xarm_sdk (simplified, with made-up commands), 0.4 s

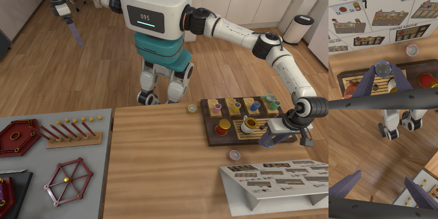R 325 -326 301, 0 0 -100, 51 86 0, 128. L 358 712 117, 1 0 -100, 51 -86 0, 46. Base. Camera 793 468 783, -47 -29 -83, -48 88 -3
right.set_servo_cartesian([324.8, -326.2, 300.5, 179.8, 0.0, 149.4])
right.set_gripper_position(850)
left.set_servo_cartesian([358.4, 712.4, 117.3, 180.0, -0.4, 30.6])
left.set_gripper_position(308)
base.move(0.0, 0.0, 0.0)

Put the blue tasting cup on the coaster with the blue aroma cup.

right.set_servo_cartesian([324.7, -326.1, 300.6, 179.8, 0.0, 149.4])
left.set_servo_cartesian([273.8, 698.4, 146.0, 180.0, -0.1, 30.6])
left.set_gripper_position(242)
base.move(0.3, 0.0, 0.0)
